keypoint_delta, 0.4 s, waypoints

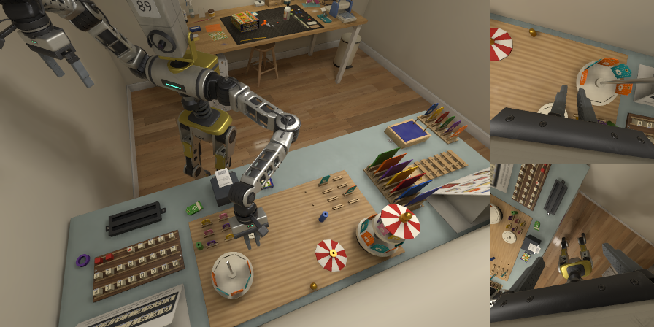R -493 356 556, 0 100 0, -90 0 44, 110. L 10 742 201, 15 91 -40, -94 0 -34, 20. Base. Camera 921, -2 82 58, 100 2 0

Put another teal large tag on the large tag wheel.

R500500500500500500500500500 L541499636512502502509502510 B500500500
